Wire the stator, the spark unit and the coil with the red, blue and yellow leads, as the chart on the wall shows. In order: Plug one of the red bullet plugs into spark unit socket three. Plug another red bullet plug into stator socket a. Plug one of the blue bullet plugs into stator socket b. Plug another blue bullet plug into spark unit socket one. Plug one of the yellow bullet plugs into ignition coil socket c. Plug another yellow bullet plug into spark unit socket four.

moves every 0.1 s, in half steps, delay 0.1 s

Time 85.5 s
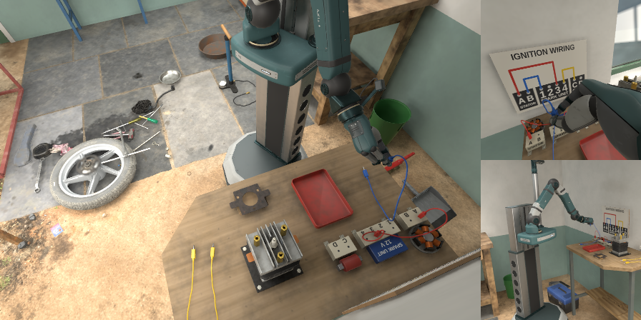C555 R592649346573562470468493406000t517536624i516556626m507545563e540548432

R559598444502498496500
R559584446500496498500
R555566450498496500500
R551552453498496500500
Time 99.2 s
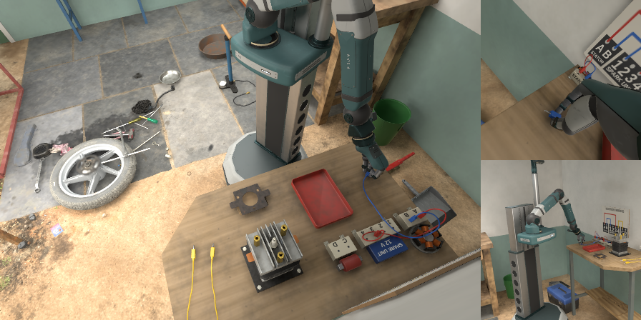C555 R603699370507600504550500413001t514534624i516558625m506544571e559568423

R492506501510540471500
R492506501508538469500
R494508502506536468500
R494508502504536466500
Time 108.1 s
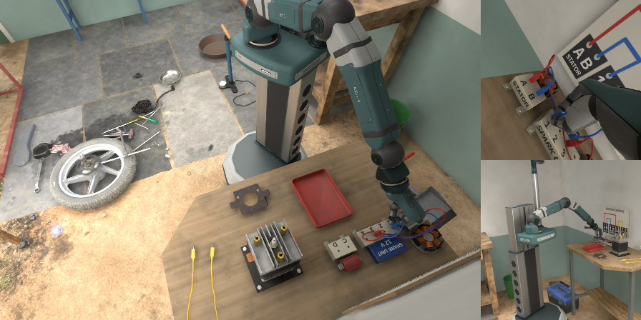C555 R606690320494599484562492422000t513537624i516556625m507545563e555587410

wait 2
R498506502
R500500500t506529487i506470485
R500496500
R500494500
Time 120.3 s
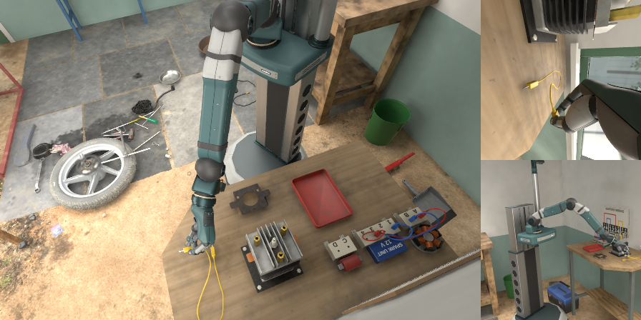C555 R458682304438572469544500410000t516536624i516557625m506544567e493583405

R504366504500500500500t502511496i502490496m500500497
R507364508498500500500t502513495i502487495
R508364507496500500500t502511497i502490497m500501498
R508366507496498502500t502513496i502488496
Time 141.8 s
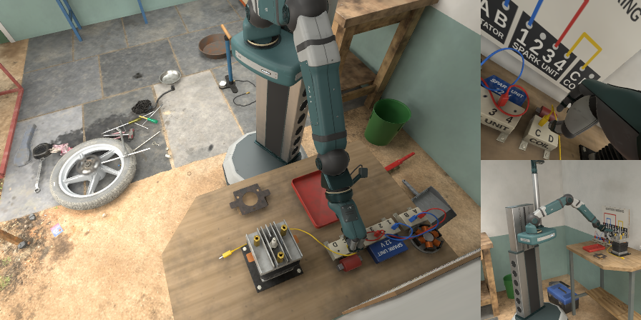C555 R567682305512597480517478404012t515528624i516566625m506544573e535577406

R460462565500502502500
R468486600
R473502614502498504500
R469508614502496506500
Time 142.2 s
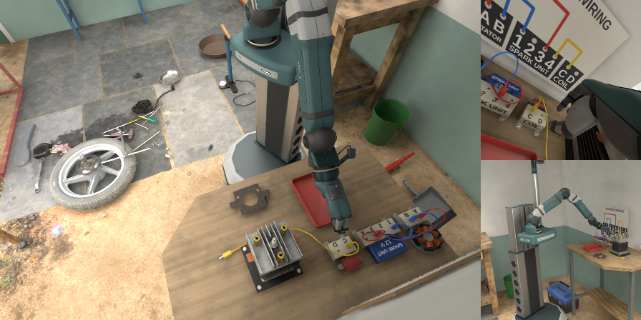C555 R557673318511597479514478404012t515527624i516566625m506544574e531563414

R452512601503498508500
R432516589505500512500
R410520564507502516500
R396522541507504518500
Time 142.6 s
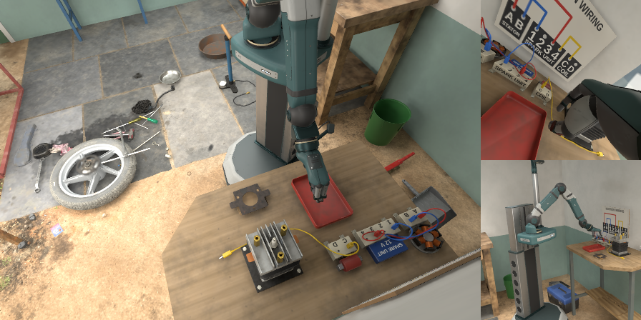C555 R547675340505598480516480403012t515527624i516566625m506544574e527553422

R389522519507506518500
R384522507507506518500
R382524502507506518500
R379524496507506518500
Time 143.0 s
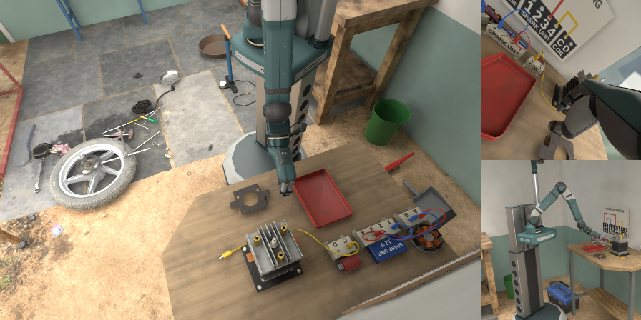C555 R523680346492599485515487402012t515527624i516566625m506544574e518553421

R383524484509506515500
R390524467509504515500
R402522442509500513500
R419522419507500510500
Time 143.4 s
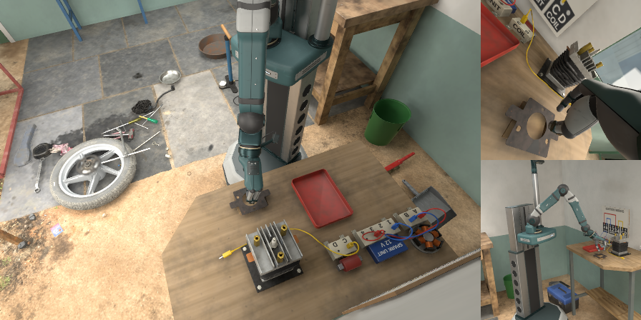C555 R501685344481598491512493401013t515527624i516566625m506544574e507558417

R442520402505498508500
R463516394502496506500
R478512403500496504500
R487510417
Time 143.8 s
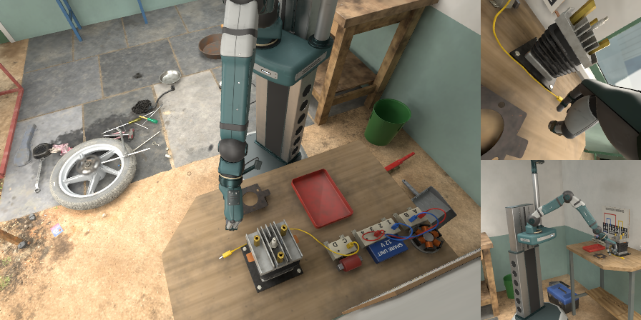C555 R485690322474596496514500401013t515527624i516566625m506544574e502571409

R494506436498498502500
R499504456
R500502476
hold
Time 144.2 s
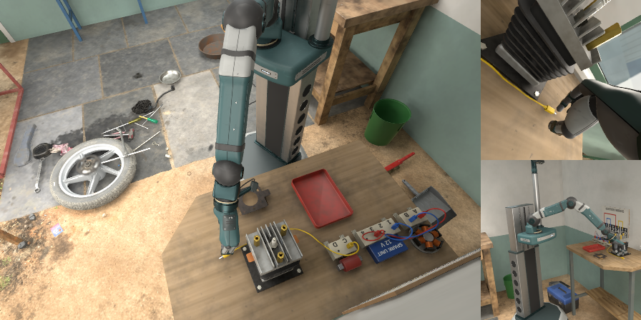C555 R482692308473596496516500401013t515527624i516566625m506544574e501582404

hold
R502498500500500500500
hold
hold
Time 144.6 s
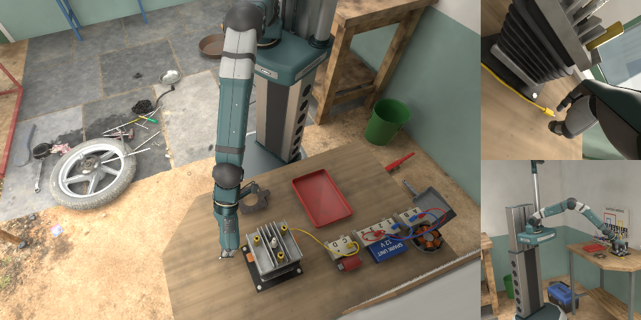C555 R482692307473596496516500401013t515527624i516566625m506544574e501583403

R506516494500498500500
R509530485
R507534488
R504530494
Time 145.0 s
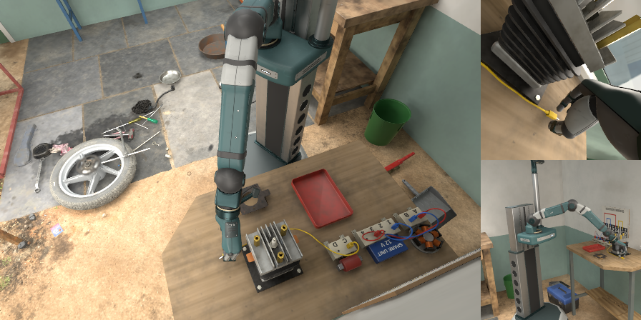C555 R484696305473596496517500401013t515527624i516566625m506544574e501587402

R502516498
hold
Rt500502500i500498500
Rt501507499i501494499m500500498
Rt501512497i501490497m500500497
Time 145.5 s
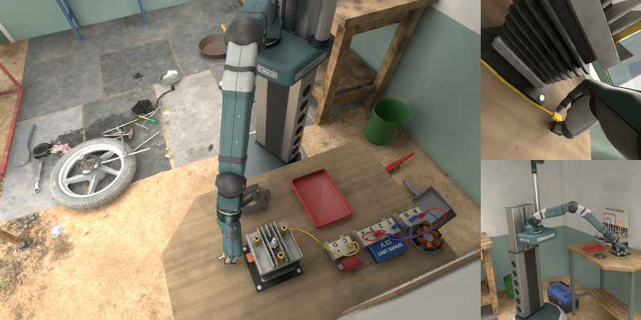C555 R484698304473596495517500401012t515527624i515565625m506544574e501590401

R500504502t502519494i503482494m500500497
Rt502519493i503482493m500500497
Rt502516495m500500497
Rm500500497
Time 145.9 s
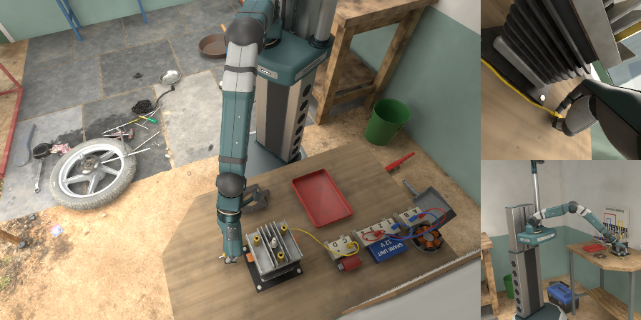C555 R484699304473596495517500401000t515536622i517558623m506544571e502590401

Rm500500497
Rt502516494i502484494m500500497
R500498500m500500497
R500480502
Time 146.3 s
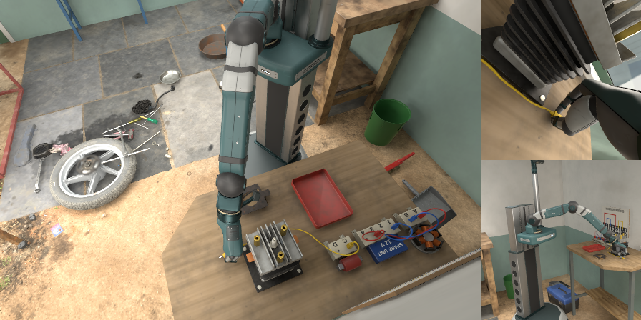C555 R484699304473596495517500401000t515537622i517558623m506544567e502590401

R501458510t502514495i502486495m500500497
R506446536498504496500t501507498i501492498
R512446563496508494500t501505499i501495499m500501498
R524458589493514488500t501506499i501493498
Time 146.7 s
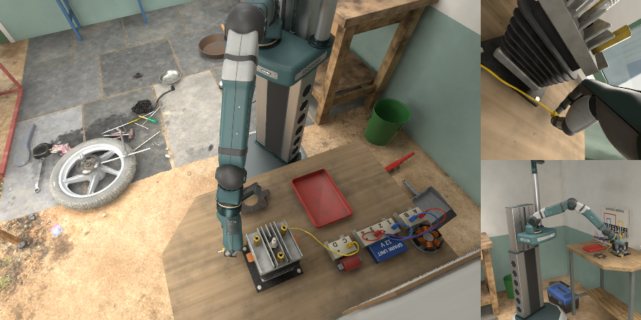C555 R485691308474596495516499401000t516537623i516558624m507544564e502581404

R537470600493518482500t501509497i502490496
R562474588488522475500t501511496i502488495
R584476567484526467500t501514495i503486495
R601478546483528459500t501516494i503485494
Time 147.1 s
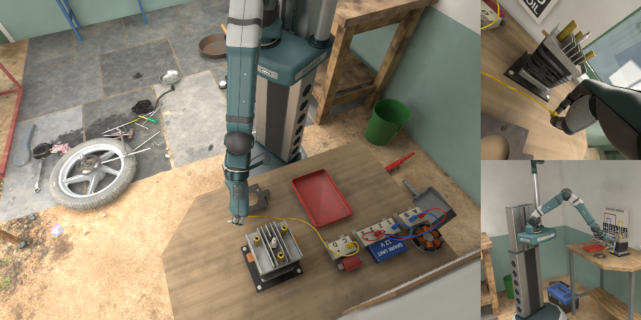C555 R494683327485598490502490400000t516536623i516557624m507545563e505563413

R608480527483528455500t501518493i503483493
R611482519483526451500
R613482517485524449500t502518493i502481492
R613482517487522449500
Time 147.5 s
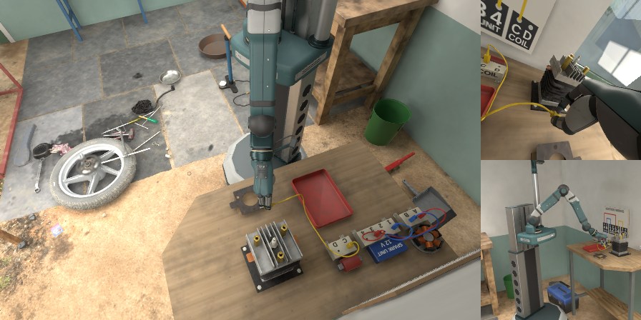C555 R518679334515596477476481405000t515537623i518557624m507545563e514557417

R613484517489518447500
R613484517490518445500
R615484515492516442500t504516494i498484493
R615484507494514442500t505518493i498482492
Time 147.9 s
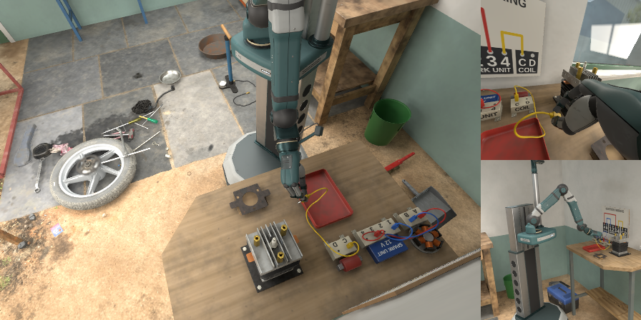C555 R543674337547581464455487412000t514537623i522556624m507545563e524557418

R612486489496512444500t506516494i498484493
R595488456499510454500t506518493i499482492
R577492425500508464500t506520492i500481491
R562508410500506474500
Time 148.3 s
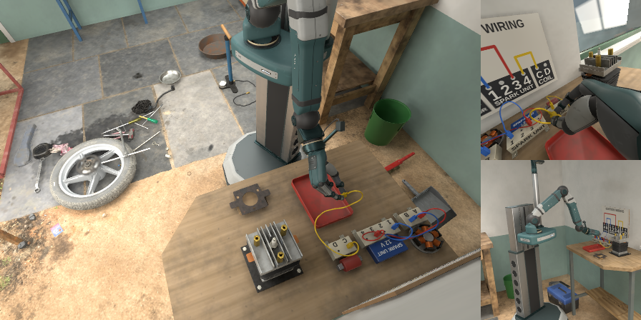C555 R567670334571556457445505417000t516537623i517557624m507545563e534561416

R552524408501504482500t502520492
R541544427
R531558454500498498500
R520552473
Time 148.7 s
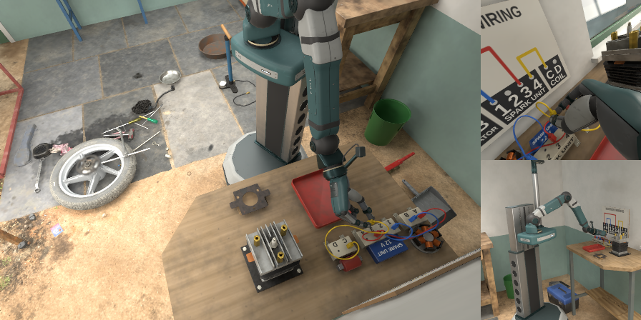C555 R579673317577545455444514418000t519537623i518557624m507545563e540575409

R511538483
R503520492500500500500t499516494i501484493
Rt499509497i500490496
Rt498507498i500493497
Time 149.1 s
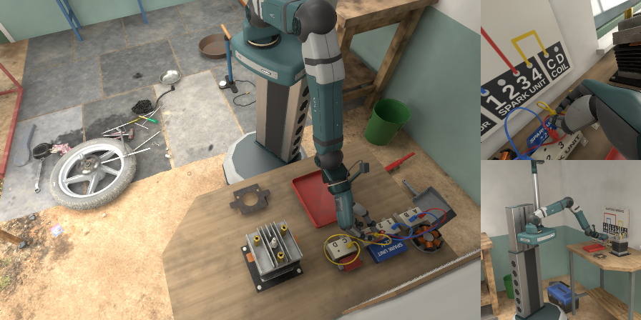C555 R584683311578545456445514418000t518537623i517557624m507545563e542585405

Rt499507498i501493498
hold
hold
R500504500486496507500
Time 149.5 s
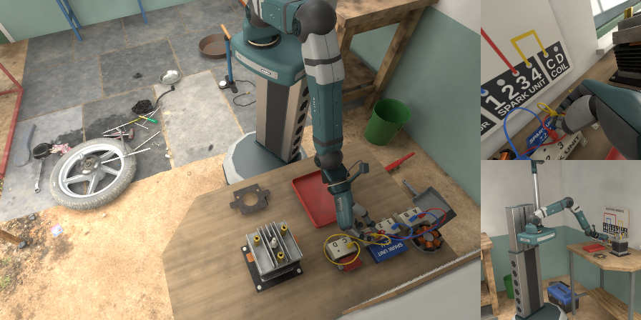C555 R584683311578545456445514418000t517536623i516558625m507545563e542585405

R500510502477492514500
R500512502483494511500t499510497i501490497
R500510500490496507500t499508497i501492497
R500506502
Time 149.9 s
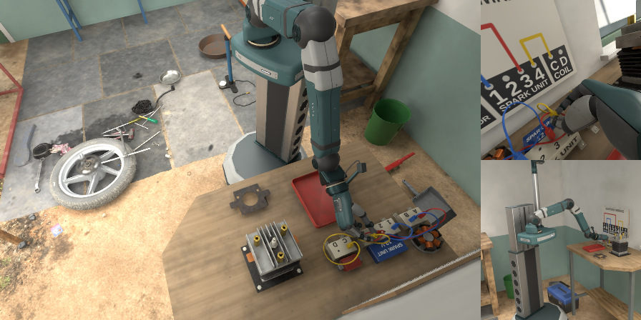C555 R584685311577545454448501414000t517536623i516558625m507545563e542588404

R500506502t500508498i502491497
R500504500
R500504500
R498504500
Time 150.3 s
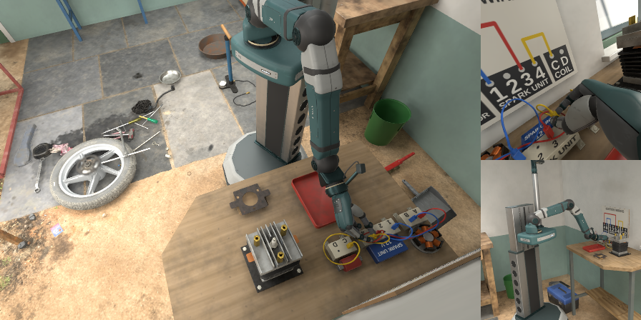C555 R584686311576545454449499414000t516536623i516558625m507545563e543590404

R498506500
Rt500511496i501489496
Rt500514495i502487495
Rt500516494i502485494
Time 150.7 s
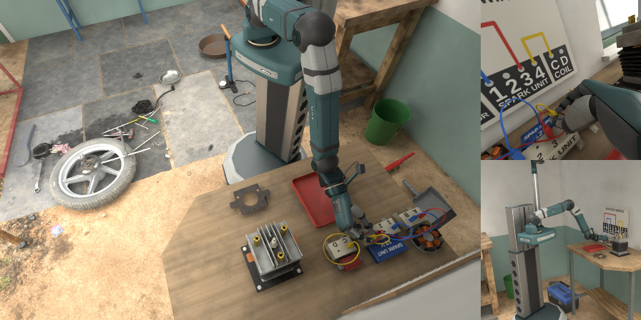C555 R584687311576545454449499414000t517536624i517557625m507545563e543591404

Rt500518494i503482493
Rt501521492i503479491
R500502502
R500498500
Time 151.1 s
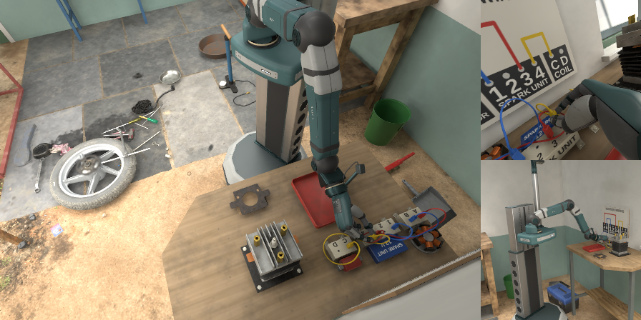C555 R584687311576545454449499414000t517537624i517557625m507545563e543591404

R500492500t500518493i503481493
R500488500t499511496i502488496
Rt500509497i502490497
Rt500509497
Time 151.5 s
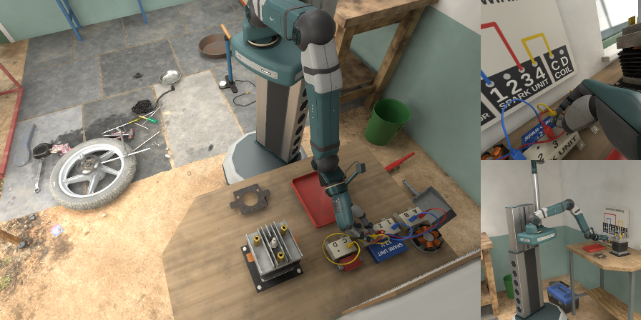C555 R584686311576545454449499414000t516537624i516558625m507545563e543589404

hold
hold
R500500502502500498500
R500500502506502496500
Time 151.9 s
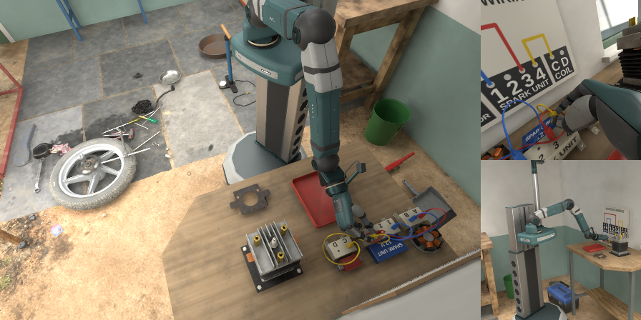C555 R584685311576545454449499414000t516537624i516558625m507545563e543589404

R500500502
R500502502
R500504500
R500506500
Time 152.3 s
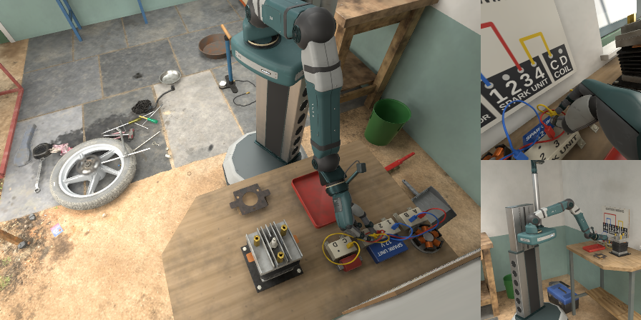C555 R584686312577545454448502415000t516537624i516558625m507545563e543589404

R498508500
R498506500
hold
Rt500511497i501488496
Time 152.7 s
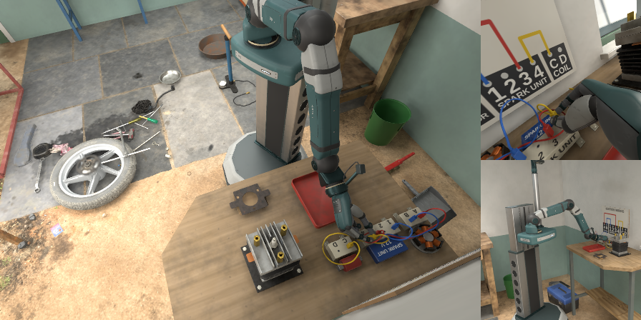C555 R584687312577545454448502415000t516537624i516558625m507545563e543590404

Rt500513496i502486495
Rt500516495i502484494
Rt501518493i504481492
Rt501520492i504479491
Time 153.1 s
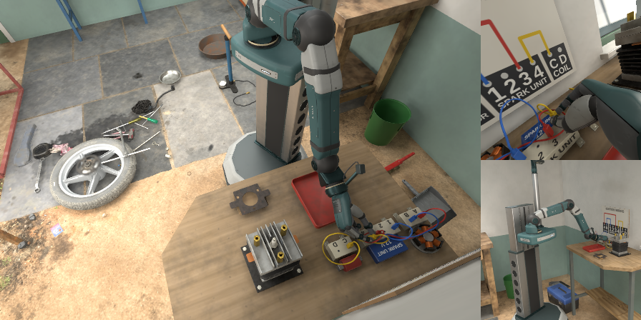C555 R584687312577545454448502415000t516537624i516558625m507545563e543590404

Rt501521491i503478490
Rt500517494i501482493
Rt500515495i501484494
Rt499510497i498489496
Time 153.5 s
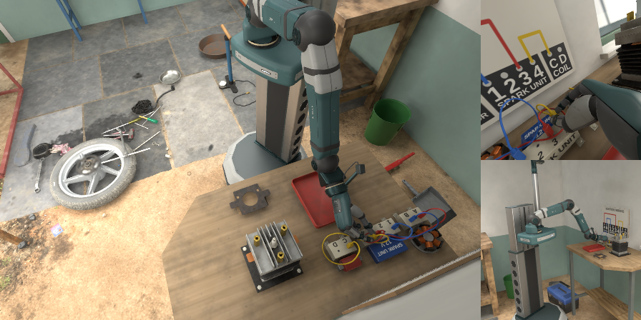C555 R584687312577545454448502415000t517538624i519557626m507545563e543590404

hold
R496502502502500500500t500509497i502490497
R494502504502500502500t500510496i502489496
R492502505505498508500t500511496i502488496
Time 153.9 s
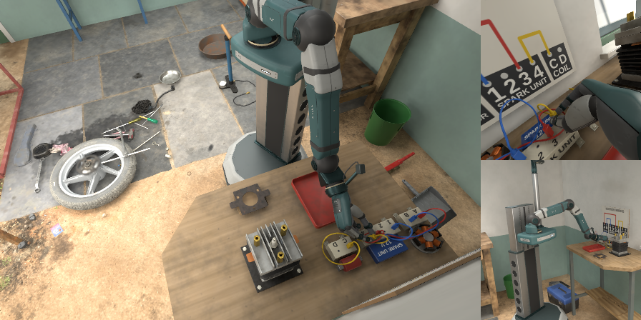C555 R584687312577545454448502415000t516537624i516558626m507545563e543590404

R494502504509496515500t500512496
R498498500518490529500t500510497i501490496
R502494496525480544500t500508498i501491497
R503492492525472552500t500507498i501493498m500500501
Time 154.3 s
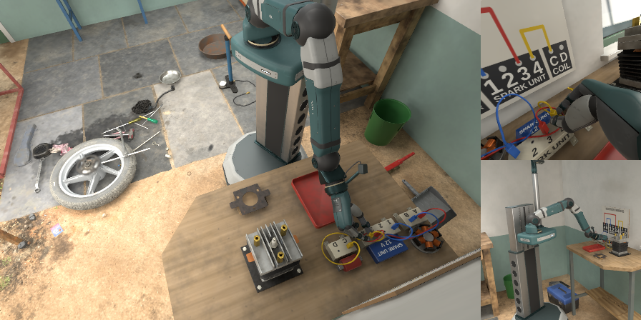C555 R582687312572558461451502413000t516537624i516558626m507545563e542585405

R505492492524466555500t500506498
R505494492520458555500i501494498m500500502
R506496494516450555500
R506496496509446554500
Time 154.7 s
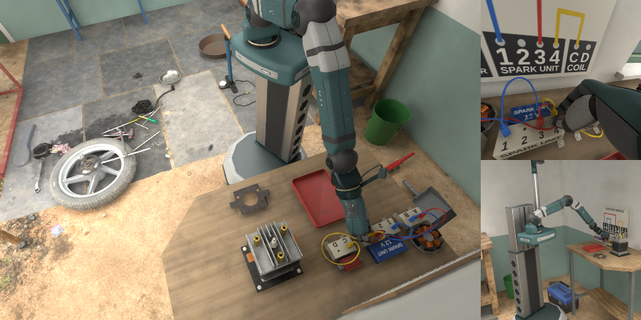C555 R583687312552584485470502405000t516536624i516558626m507545563e542581407

R508498495503444548500
R508500497499448540500
R506502500498456530500
R504500500497474518500
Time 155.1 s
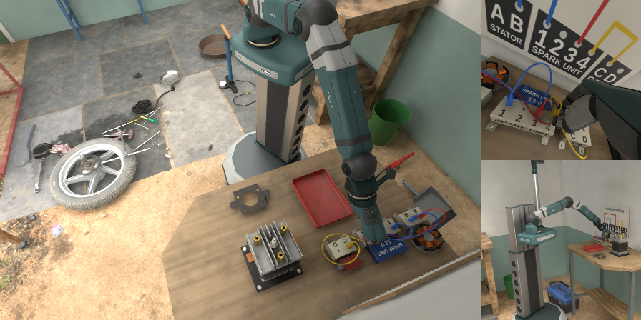C555 R583687311518598504510502401000t516536624i516558625m507545565e543585406

Rm500499501
R500502502500500500500
hold
hold
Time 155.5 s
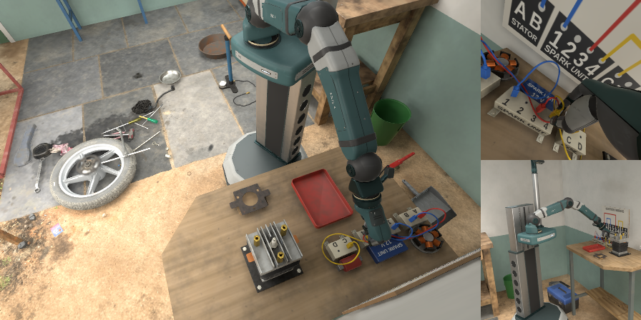C555 R583687311506600505525503403000t516536624i516558625m507544565e544586406

Ri501493498
Rt500507498i501492498
Rt500508498i501491498m500501499
R498502498502502500500t501513496i502486495
R498502498508504499500t502520493i504480492
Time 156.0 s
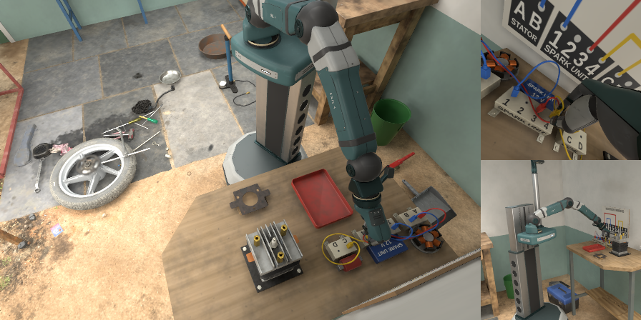C555 R583687311506600505525503403000t516536624i516558626m507544565e544586406

R498506500508506499500t502525490i505475489m500500499
R500506500t502522491i503478490
R500510502t503524490i501475488m500500499
R500514502t504525489i504474488
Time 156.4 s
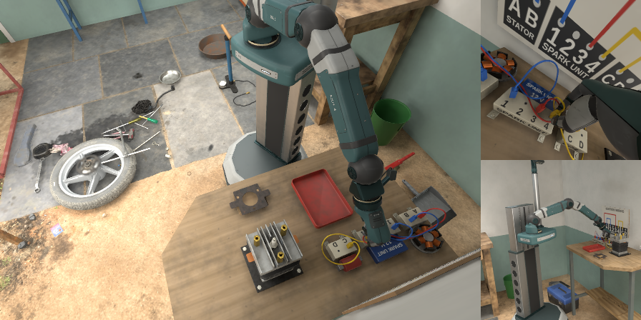C555 R583688311507599508522506403000t514537624i516557626m507545564e544588405

R498514502m500501499
Rt504526489
hold
hold
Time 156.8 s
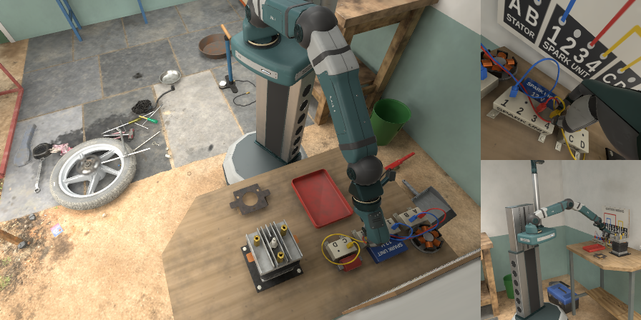C555 R583689311507599508522506403000t514538624i517557626m507545563e544588405

R500504502t504523490i503476489m500499501
R500500502t502512496i501487495m500498503
Rt501500500i499499499m500498508
R500496500t501495501i499503500m499499510
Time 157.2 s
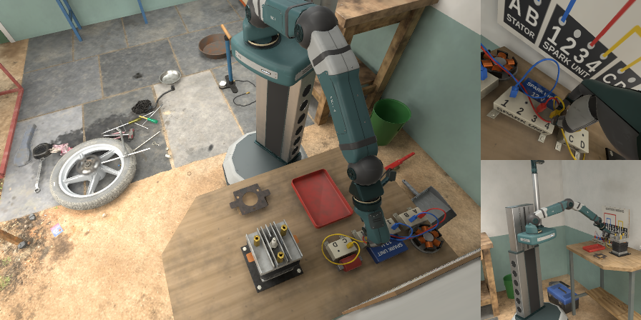C555 R583688311507599508522507403000t514537624i517558626m507544565e544588405

R502488500t501495500i499503499
R504478500t501496500i499503500
R504474500t501498500i499502500
R502478500t501500500
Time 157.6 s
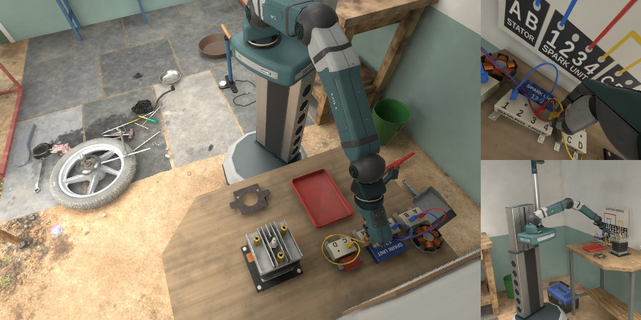C555 R583686311507599508522507403004t515533624i516560625m506543574e544587405

R500488500500500500500t500501500i500499500
hold
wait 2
Rt500505500i501495500
R502500500
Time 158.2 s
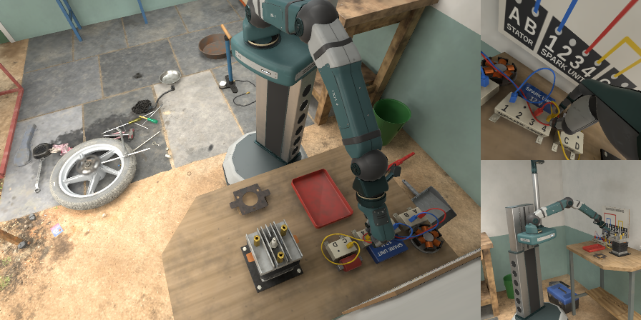C555 R584683311507599508522507403004t515533625i516560625m506543574e544585406

Rt500505500i501495500
Rt500505500i500495500
Rt500503500i500495500
Rt500504499i500496499
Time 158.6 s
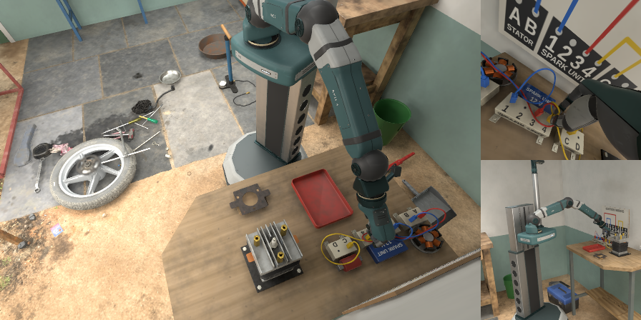C555 R584683311507599508522507403000t515538625i516556626m506543574e544585406

Rt501510497i502490497m500500498
Rt501515495i503485495m501500497
Rt501516495
Rt501517495m500500497
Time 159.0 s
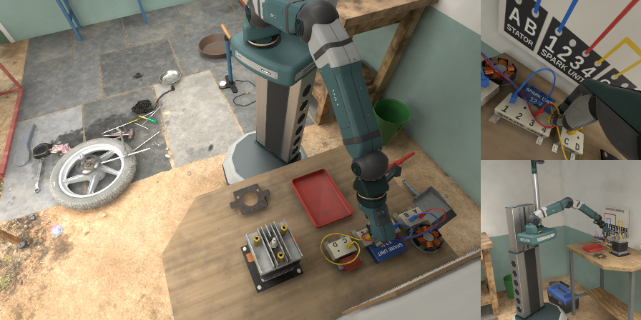C555 R584683311507599508522507403000t515537625i517552626m506544572e544585406

Rm500500497
R500508502i501487495m500500497
R500514502
R498518502m500500497
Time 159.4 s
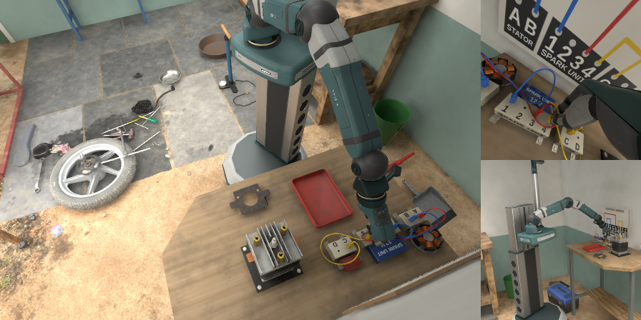C555 R584683311507599508522506403000t515538626i518552626m506544569e544585406

R498522504t501519495i501487495m500500497
R498528504
R498534506i502487495m500500497
R499540508
